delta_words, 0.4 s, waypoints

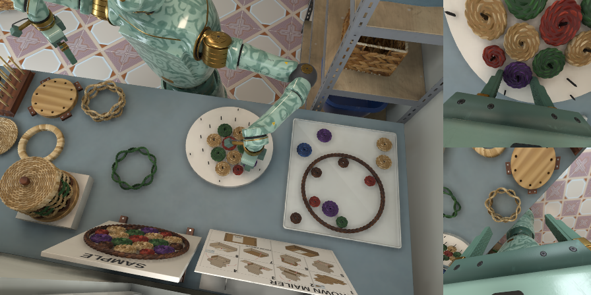R -549 860 741, 0 100 -1, -69 0 73, 110. L 94 1105 429, 0 100 0, 38 0 93, 57. Base. Camera 1140, -1 92 40, 100 1 0

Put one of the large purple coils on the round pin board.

R right 0 tipaway 0 L up 1 ccw 1 open 15 B500500500
